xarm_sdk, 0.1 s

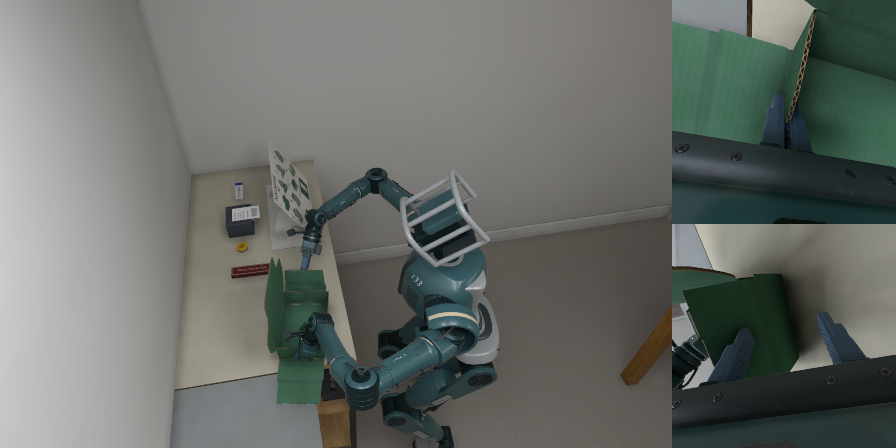R 495 -160 83, 26 68 -69, -1 -71 -71, 71. L 502 147 21, 42 0 -91, 1 -100 0, 2. Base. Camera 314 993 1464, 3 -71 -70, -100 -1 -4
right.set_servo_cartesian([494.8, -159.7, 83.2, -134.3, -9.9, -11.2])
right.set_gripper_position(551)
left.set_servo_cartesian([501.9, 146.7, 21.5, 179.7, -24.8, 0.6])
left.set_gripper_position(19)
base.move(0.0, 0.0, 0.0)

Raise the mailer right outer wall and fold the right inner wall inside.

right.set_servo_cartesian([499.0, -133.8, 82.3, -134.4, -11.9, -13.1])
right.set_gripper_position(568)
left.set_servo_cartesian([503.1, 147.8, 9.6, 179.7, -26.2, 0.7])
left.set_gripper_position(0)
base.move(0.0, 0.1, 0.0)
